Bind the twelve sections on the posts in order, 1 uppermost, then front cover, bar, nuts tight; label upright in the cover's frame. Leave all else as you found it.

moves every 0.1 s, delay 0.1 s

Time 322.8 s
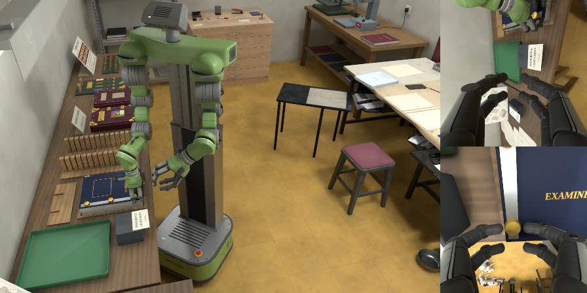C536 R401793549505600501482500598027t518478631i518522631m482522631r482478630e398749623 L437735508427567487566575512020t518518647i518482646m482482646r482518647e485734581

Rt500506496i500490494m500490495r500510495
Rt500512492i500481488m500482489r500518489
Rt500517489i500475483m500476484r500524484
R500499501500503500500t501516490i500477485m500484489r500516490
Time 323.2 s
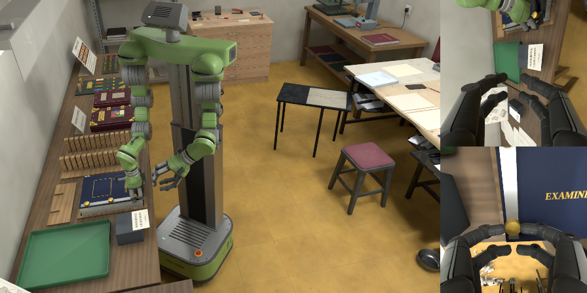C536 R401793549505600501482500598019t518482629i518517629m482507624r482492623e398749623 L437735507427567487566575512020t518518647i518482646m482482646r482518647e485734581

R500499498500517500500t501520490i500474484m500487494r500513494
R500499496500533500500
R498499494500547501500m500486493
R496500494500555500500t500519488i500472482m500486491r500513492
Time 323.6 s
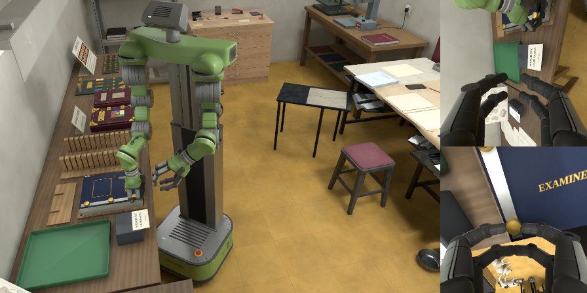C536 R401793547505600499513500599019t519483631i518518630m482506625r482494624e398748622 L438735508427567487566575512020t518518647i518482646m482482646r482518647e485734581

R495500494500558500500t500517488i500474483m500488491r500512492
R493500495500560500500t500515490i500476485m500490493r500510494
R492500497500560500500t499513491i500478487m500492495r500508495
R491500499500560500500t500512492i500480489m500494496r500506497
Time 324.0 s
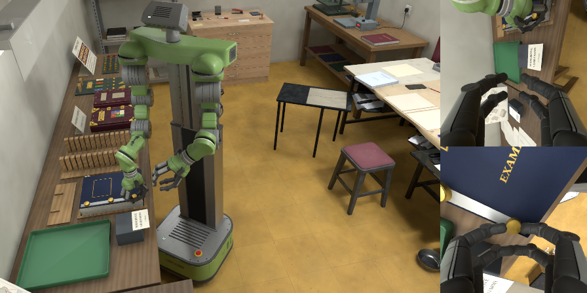C536 R399793543503600496582500557018t519483631i518518630m482506625r482494625e398745622 L437735507427567487566575512020t518518647i518482646m482482646r482518647e485734581

R491500500500560500500t500511493i500482490m500495497r500505498
R491500502500560501500e500496502
R491500504500560501500e500497502
R492500505500559500500r500504498
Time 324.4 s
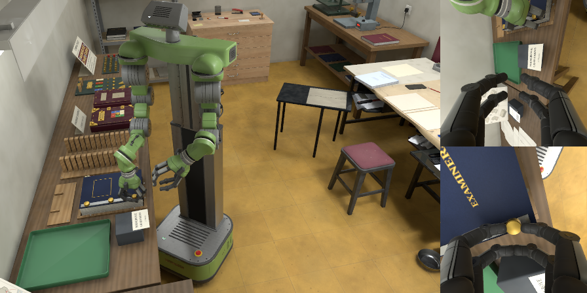C536 R395793543499600495597500475019t519483630i518518630m482506626r482494625e398743622 L437735507427567487566575512020t518518647i518482646m482482646r482518647e485734581

R493501507500559500500t500511494m500496497
R494500508500559500500i500483491
R495500509500559500500t500510494r500503498
R497500510500559501500
